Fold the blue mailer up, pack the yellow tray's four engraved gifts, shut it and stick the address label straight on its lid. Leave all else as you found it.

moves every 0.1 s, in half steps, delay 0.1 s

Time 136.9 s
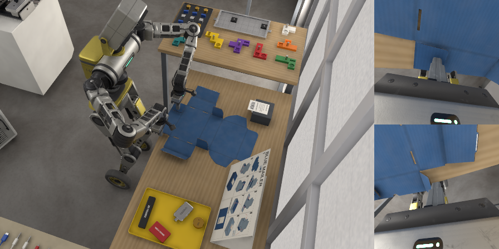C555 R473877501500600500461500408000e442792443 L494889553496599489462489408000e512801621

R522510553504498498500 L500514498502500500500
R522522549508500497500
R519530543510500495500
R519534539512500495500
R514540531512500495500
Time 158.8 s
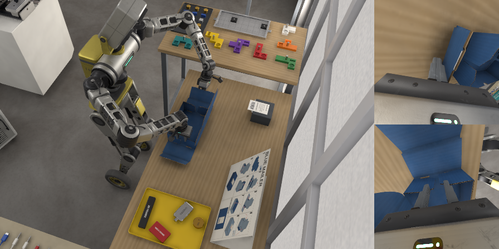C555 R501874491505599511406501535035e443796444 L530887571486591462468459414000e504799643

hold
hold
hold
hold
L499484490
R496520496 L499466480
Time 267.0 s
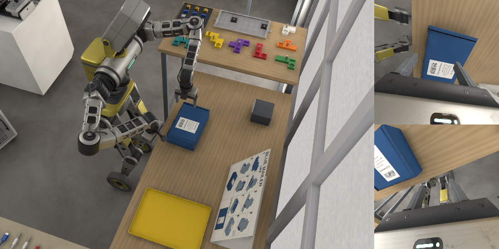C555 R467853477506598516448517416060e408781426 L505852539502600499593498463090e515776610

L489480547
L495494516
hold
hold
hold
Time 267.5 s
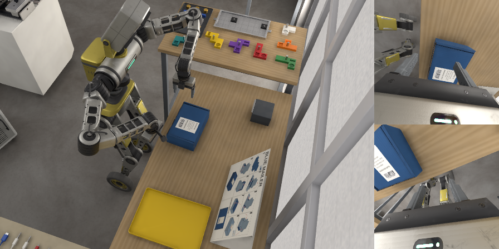C555 R467854477506598516448517416060e408781426 L503848547502600499593498463090e514775617

hold
hold
hold
hold
hold
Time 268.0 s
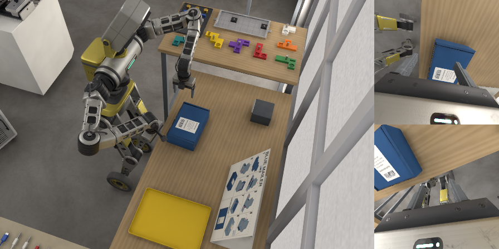C555 R467853477506598516448517416060e408781426 L503848548501600499593498463090e514775617

hold
hold
hold
hold
hold
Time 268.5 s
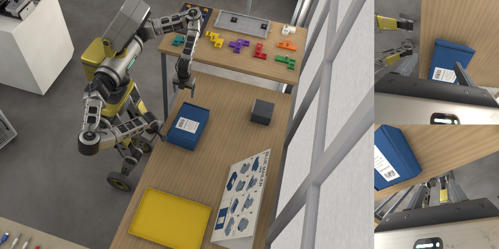C555 R467853477506598516448517416060e408781426 L503848548501600499593498463090e514775617

done
